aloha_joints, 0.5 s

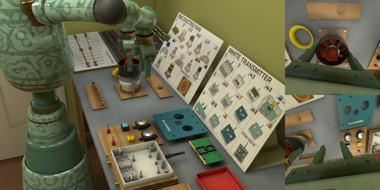R joints 111 56 -126 118 -113 79 -145, 389 -278 197, -1 0 -100, 2 -100 0, 48. L joints 82 0 -102 86 108 -93 103, 381 -66 138, -1 0 -100, -21 -98 0, 95. Torso joints 447. Base. Camera 1 -1579 859, 24 84 -49, 95 -29 -3
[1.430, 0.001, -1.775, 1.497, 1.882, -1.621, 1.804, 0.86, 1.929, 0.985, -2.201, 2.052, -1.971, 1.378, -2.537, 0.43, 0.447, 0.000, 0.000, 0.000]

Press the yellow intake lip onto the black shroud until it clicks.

[1.461, 0.006, -1.765, 1.518, 1.917, -1.639, 1.819, 0.98, 1.929, 0.985, -2.201, 2.052, -1.972, 1.378, -2.537, 0.43, 0.447, 0.000, 0.000, 0.000]
